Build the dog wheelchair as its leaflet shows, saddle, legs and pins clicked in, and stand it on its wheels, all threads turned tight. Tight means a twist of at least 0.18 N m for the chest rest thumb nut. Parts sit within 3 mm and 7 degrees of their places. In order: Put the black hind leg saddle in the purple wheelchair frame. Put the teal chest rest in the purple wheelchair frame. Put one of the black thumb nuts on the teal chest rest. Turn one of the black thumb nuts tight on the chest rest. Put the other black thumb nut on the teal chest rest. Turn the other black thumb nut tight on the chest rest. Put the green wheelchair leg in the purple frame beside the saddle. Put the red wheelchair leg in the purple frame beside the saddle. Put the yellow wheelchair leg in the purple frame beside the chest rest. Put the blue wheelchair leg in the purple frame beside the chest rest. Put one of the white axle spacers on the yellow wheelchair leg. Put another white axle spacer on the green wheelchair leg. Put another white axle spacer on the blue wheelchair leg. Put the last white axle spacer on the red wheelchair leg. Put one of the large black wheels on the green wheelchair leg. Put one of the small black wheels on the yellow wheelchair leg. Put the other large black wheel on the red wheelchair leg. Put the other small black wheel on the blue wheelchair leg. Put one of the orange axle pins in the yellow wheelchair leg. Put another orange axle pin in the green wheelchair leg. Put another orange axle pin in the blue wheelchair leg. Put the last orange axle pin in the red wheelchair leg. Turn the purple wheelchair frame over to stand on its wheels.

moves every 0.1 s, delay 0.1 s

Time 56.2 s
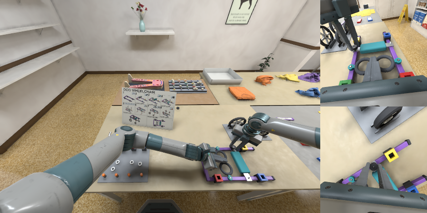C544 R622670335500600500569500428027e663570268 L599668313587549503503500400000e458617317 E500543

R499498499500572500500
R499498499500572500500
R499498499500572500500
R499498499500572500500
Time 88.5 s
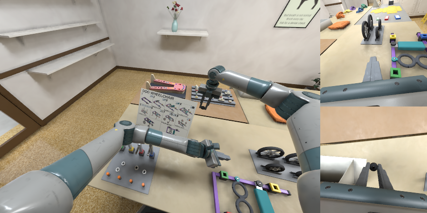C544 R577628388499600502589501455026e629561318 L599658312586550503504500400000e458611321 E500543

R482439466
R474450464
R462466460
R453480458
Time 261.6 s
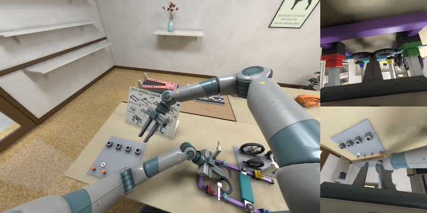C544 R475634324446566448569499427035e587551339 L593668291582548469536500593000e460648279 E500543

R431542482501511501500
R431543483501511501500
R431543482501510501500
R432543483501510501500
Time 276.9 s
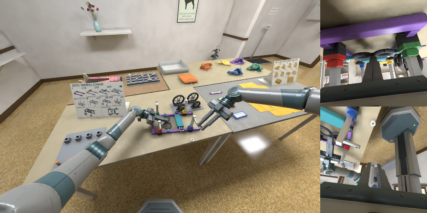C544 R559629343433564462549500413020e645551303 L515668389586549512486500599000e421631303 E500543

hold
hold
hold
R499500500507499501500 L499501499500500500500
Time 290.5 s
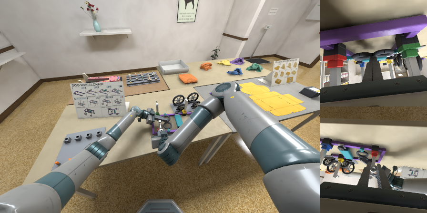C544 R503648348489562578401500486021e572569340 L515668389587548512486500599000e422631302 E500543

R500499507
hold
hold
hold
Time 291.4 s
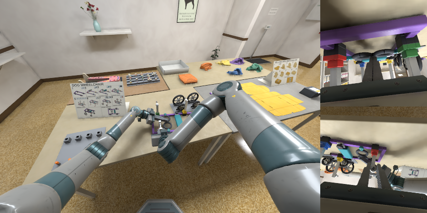C544 R503647351488562578401500485021e573567340 L515668389587548512486500599000e422632303 E500543

R498500527
R498500525
R499500518
R500500510
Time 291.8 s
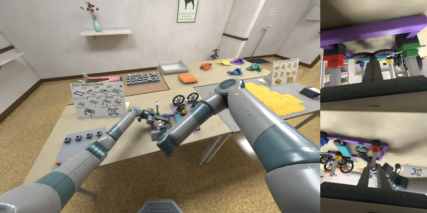C544 R501647360489562578401500485021e575564340 L515668389587548512486500599000e422631303 E500543

hold
hold
hold
R501500501500500500510
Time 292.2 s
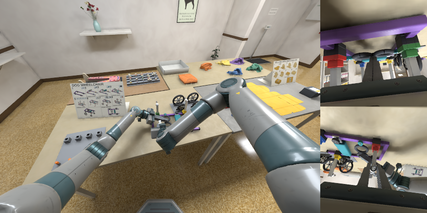C544 R501647361489562578401500485021e576564341 L515668389587548512486500599000e422631303 E500543

R501500501500500500509
hold
hold
R500495499
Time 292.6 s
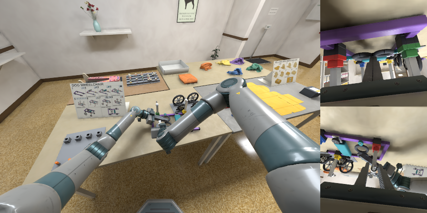C544 R501647361489562577401500485030e576564340 L515668389587548512486500599000e422631302 E500543

R500486499
R503475500
R509466503
R522466509
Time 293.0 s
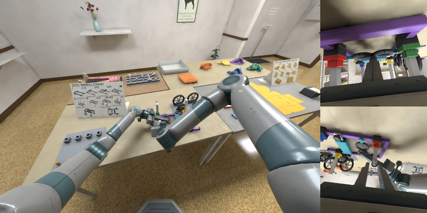C544 R502641362489562577401500485030e578559340 L515668389587548512486500599000e422631302 E500543

R538473517
R555483524
R568492529
R574496532e582490468
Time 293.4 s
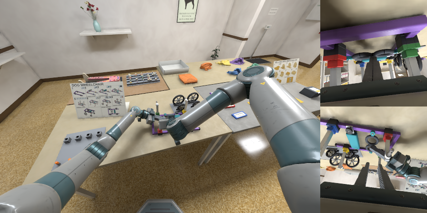C544 R515634368489562578401500485030e590551338 L515668389587547512486500599000e422631302 E500543

R576499533e587505459
R577499533e587515451
R578500533e582521446
R578498534e570514446
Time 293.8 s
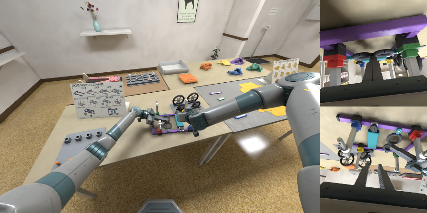C544 R540634380489563577401500485030e618551326 L515668389587548512486500599000e422631302 E500543

R577498534e560513446
R577498533
R577499533e540507455
R577498534e532503461
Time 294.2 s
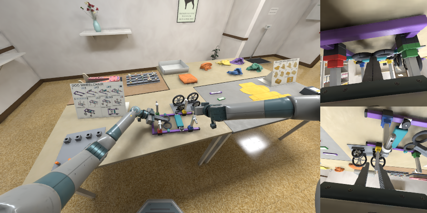C544 R566634392489562577401500485030e641555308 L514668389587548512486500599000e422631302 E500543

R576499534e524503468
R570498531e519503473
R558498525e512504482
R540499516e506502491
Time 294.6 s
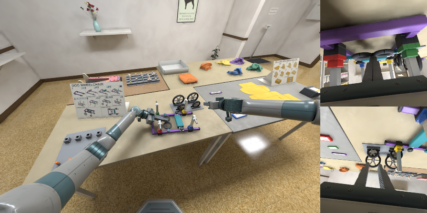C544 R591634404488562577401500485030e651556296 L514668389587548512486500599000e421632302 E500543

R521498509
hold
hold
hold
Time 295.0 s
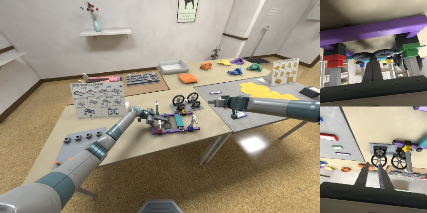C544 R599633407488562577401500485030e653556293 L514668389587548512486500599000e422631302 E500543

hold
hold
R498499499
R497499499
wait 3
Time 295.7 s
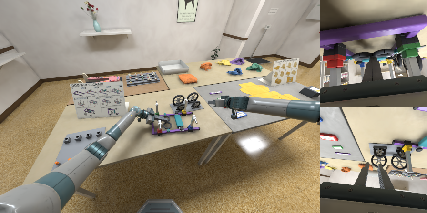C544 R598633407489562578401500485030e653556293 L514668389587548512486500599000e421631302 E500543

hold
L501504498 B501500501
L504504496500501501500 B502500503
R499500500 L507504494 B504501505
L510504491500502501500 B506501507
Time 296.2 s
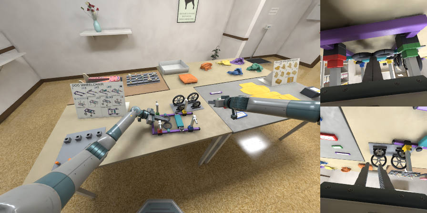C543 R598633407489562578401500485030e653556294 L515668389587548512486500599000e422632303 E500543

L513504489500502501500 B509501510
L517504486500503501500 B510502512
L520504484500503501500 B511502513
L523504480499504501500 B513502515
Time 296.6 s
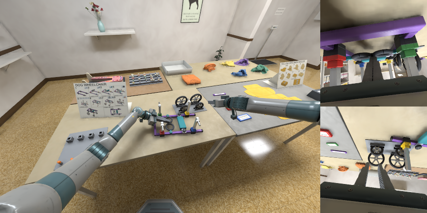C543 R598633408488562578401500485030e652556294 L519668386587548510489499599000e423632302 E500543

L525504478499504502500 B514502517
L527504476499504502500 B515503517
L527504475500504501500 B515503518
L528504473500505501500 B516502519
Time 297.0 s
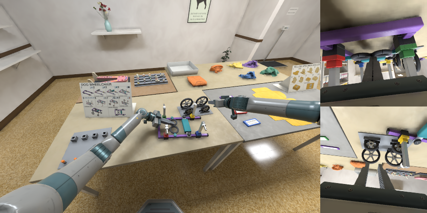C544 R598633407488562577401500485030e652556293 L528668379588548506493500600000e426634301 E500543

L528504472500505501500 B516502520
L529504471500505501500 B517503520
L528504471499505501500 B516503519
L527504471499505501500 B516503519
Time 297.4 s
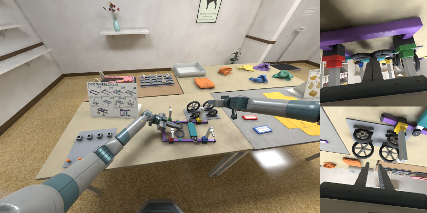C544 R598633407488562577401500485030e652556293 L538668371588548502499499600000e430636300 E500543

L526504472500505502500 B515502518
L525504472500505502500 B515502517
L523504474500504501500e515505495 B514502516
L521504475500504501500e515506494 B513502515
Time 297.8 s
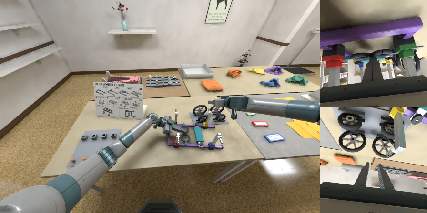C544 R598633407489562577401500485030e653556293 L548668362588548497504500600000e434637299 E500543

L517504477500504501500 B511502514
L515504480 B509502512
L512504483500503501500 B508502510
L510504485 B507501507
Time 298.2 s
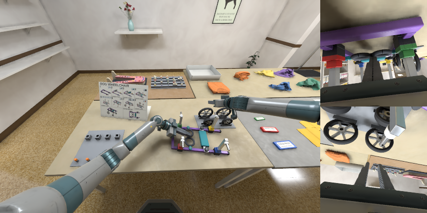C544 R598633407489562577401500485030e653556293 L554668355588548493508500600000e438639297 E500543

L507504489 B505500505
L504504492 B502500503
hold
hold
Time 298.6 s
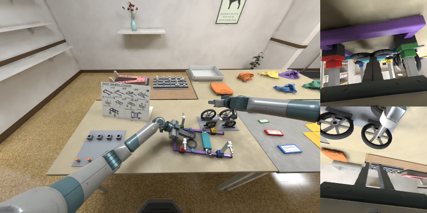C544 R598633407489562577401500485030e653556293 L558668351588547491510499599000e439640296 E500543

L499504498
hold
hold
R499500499497503504506 L499502500500500500500
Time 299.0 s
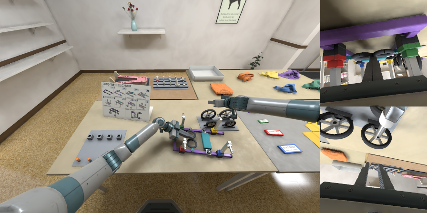C544 R598633407489562578401500485030e653556294 L558668351588547491510500599000e439640296 E500543

R499500498493508508500 L499503500
R499501497487514514500 L499504500
R499502496483519518500
R499502496480523520500
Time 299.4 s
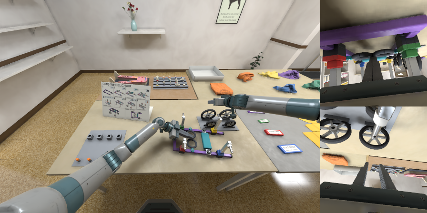C544 R598634407489568572401489496036e651553296 L558668351588546491510499599000e439640296 E500543

R500502495479526519500
R500502494479527518500
R500502494479528517500
R499502494479529516500e482492522
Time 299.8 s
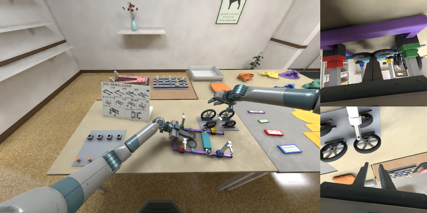C544 R598635406492580559408472526036e648549300 L558668351588546491510499599000e439640296 E500543

R499502494480530514500e481492522
R498501494480531512500e479493523
R499501494480532511500e477497525
R499500494480532509500e475498526
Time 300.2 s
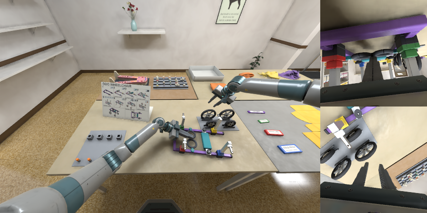C544 R599636404494591540429468562036e642547306 L558668351588546491510499599000e439640296 E500543

R500500494481533507500e473498527
R500500493481533505500
R500501493482533503500
R499506494484530502500
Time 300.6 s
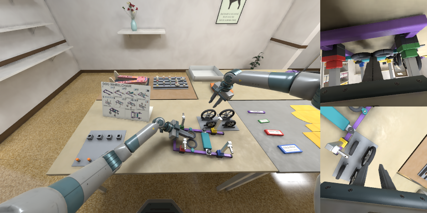C544 R599636402497598520461481590036e634545314 L558668351588546491510499599000e439640295 E500543

R499512495486525500500
R500516496490518500500
R500516497494512499500
R500510498497506499500
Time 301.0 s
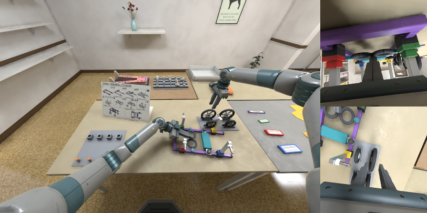C544 R599639401499600503492497600036e626548321 L558668351588546491510499599000e440640295 E500543

hold
hold
hold
R499504500
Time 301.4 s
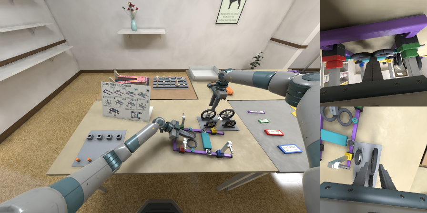C544 R599642400500600500497500600036e624549322 L558668351588546491510499599000e439640295 E500543

R500511500
R500523501
R501530501
R500529501
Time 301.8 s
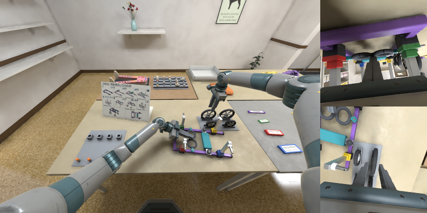C544 R599647401500600500497500600036e623551323 L558668351588546491510499599000e439640295 E500543

R500521499
R500511499
hold
R499500499
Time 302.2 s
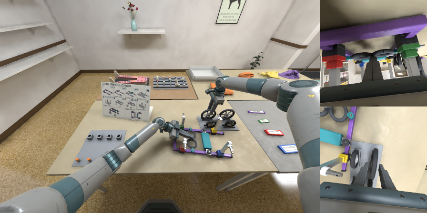C544 R600654401500600500497500600036e622556324 L558668351588546491510499599000e439640295 E500543

hold
hold
R499499499500500500464
hold
hold
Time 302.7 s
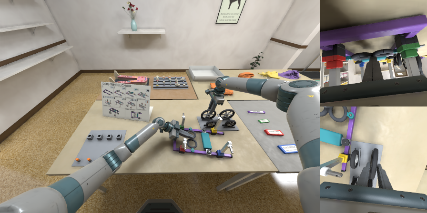C544 R600654401500600500497500600016e622557324 L558668351588546491510499599000e439640295 E500543

hold
R499494499
R499485499
R496473499
R489462498500501500500e499478500
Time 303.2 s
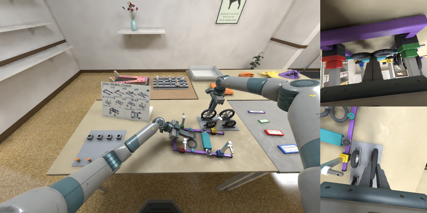C544 R599652401500600500497500600016e622556323 L558668351588546491510499599000e439640295 E500543

R475458497500502500500e495474502
R457460495500503500500e488474507
R439465494500504500500
R427470492499505500500
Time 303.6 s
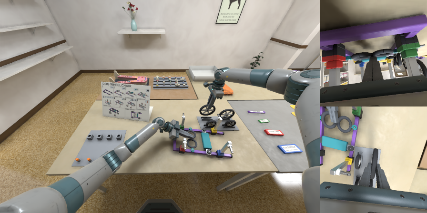C544 R590639400500600500499500600016e622547323 L558668351588546491510499599000e439640295 E500543

R421473492499505500500
R419474492500505500500
R423478491500505500500e461485518
R430484490500505500500e462487516
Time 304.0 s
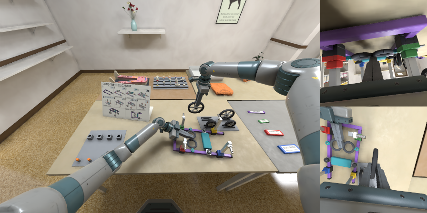C544 R561630396501600500506500600016e609539330 L558668351588546491510499599000e440640295 E500543

R443496490500504501500
R459511489500503501500
R476521490
R488525491
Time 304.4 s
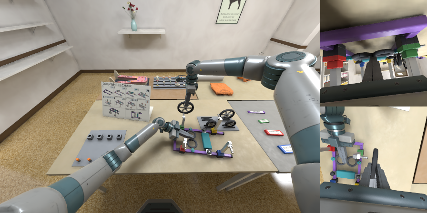C544 R546630393501600500510500599016e602538333 L558668351588546491510499599000e440640295 E500543

R496521493
R499512496
hold
hold
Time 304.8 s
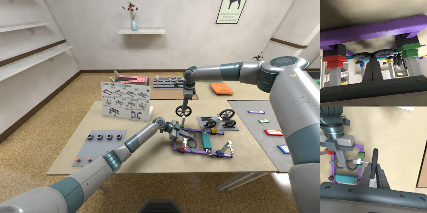C544 R544636391500600500510500599016e601541334 L558668351588546491511499599000e440640295 E500543

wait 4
R500499500
hold
hold
R500499499
hold
hold
R500500498
hold
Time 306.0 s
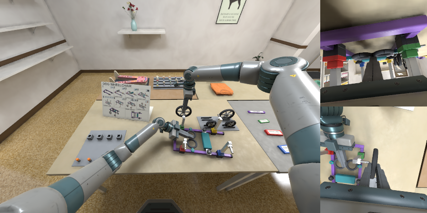C544 R544636392500600500510500599016e601542334 L558668351588546491511499599000e440640295 E500543

R499501496499500499500
R499500494
R498500491
R498499490500500500500
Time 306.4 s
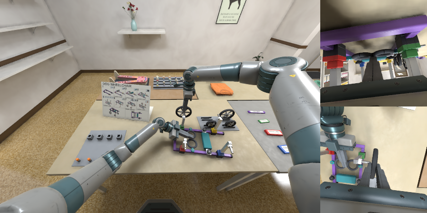C544 R544637390501600499510501599016e601541334 L558668351588546491511499599000e440640295 E500543

hold
R500499495
hold
hold
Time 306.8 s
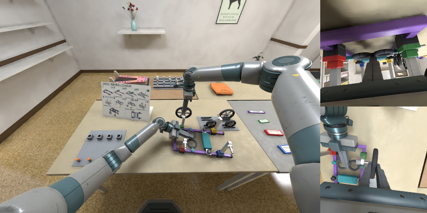C544 R544637388500600500510500599016e602541333 L558668351588546491511499599000e440640295 E500543

hold
R500500495
R499500490
R498500483
R498500479
